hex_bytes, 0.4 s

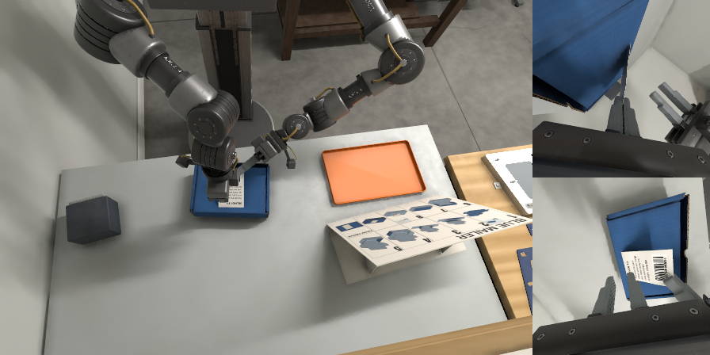R -83 726 225, 0 99 -14, 1 14 99, 21. L -43 772 310, -77 32 -55, -1 -87 -50, 0. Base. Camera 910, 4 94 35, 100 -4 0

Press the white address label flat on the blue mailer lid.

76D8A3AE07FF7FB7E5E2983063F825800800800FFF800800800
